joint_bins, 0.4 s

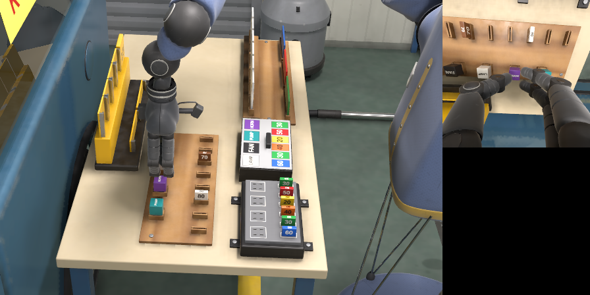R joints 124 -6 -114 90 -62 33 90, 690 257 93, 0 1 -100, -13 99 1, 15, tips 0 -20 176, 15 18 178, -15 18 178. Torso joints 505. Camera 387 1488 1067, 11 -80 -59, -99 -16 3

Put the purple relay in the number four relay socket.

126 128 126 126 128 126 126 25 128 128 128 128 128 128 128 128 128 128
